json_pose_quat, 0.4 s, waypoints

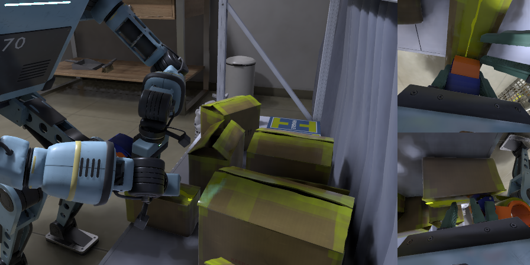R 486 48 425, -34 69 -64, -90 -44 0, 30. L 424 73 435, -17 -2 -98, 12 -99 0, 58. Base. Camera 917 -535 899, -44 80 -40, 88 48 0
{"right": {"position": [0.486, 0.048, 0.425], "rotation": [0.222, -0.769, 0.478, 0.361], "gripper": 0.030}, "left": {"position": [0.424, 0.073, 0.435], "rotation": [0.005, 0.994, 0.061, -0.088], "gripper": 0.058}, "base": [0.000, 0.000, 0.000]}

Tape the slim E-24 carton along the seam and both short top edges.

{"right": {"position": [0.484, 0.055, 0.415], "rotation": [0.224, -0.769, 0.481, 0.357]}, "left": {"position": [0.390, 0.068, 0.426], "rotation": [0.011, 0.988, 0.051, -0.143], "gripper": 0.048}}
